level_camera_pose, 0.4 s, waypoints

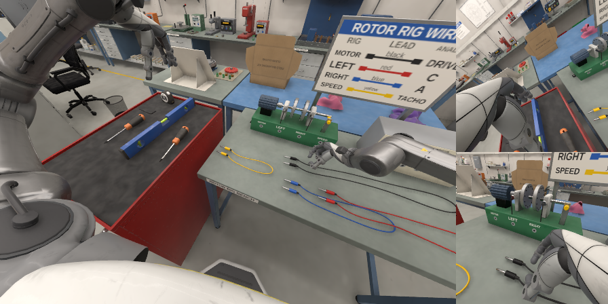R 346 502 409, -47 87 15, 30 0 95, 12, tips 16 30 122, 18 69 124, 6 47 80, -10 43 71. L -206 176 514, 0 100 0, -28 0 -96, 104, tips 9 10 133, 25 -112 135, 6 -113 135, -11 -113 131. Base. Camera 565, 0 74 67, 100 0 0
R586626352453587515530500595012t500500500i500500500m500500500r500500500 L449544379500600500472500404104t500500500i500500500m500500500r500500500 B500500500

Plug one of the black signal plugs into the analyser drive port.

R587627352453587516531500595009t500502500i500498500r500501500 L448544379
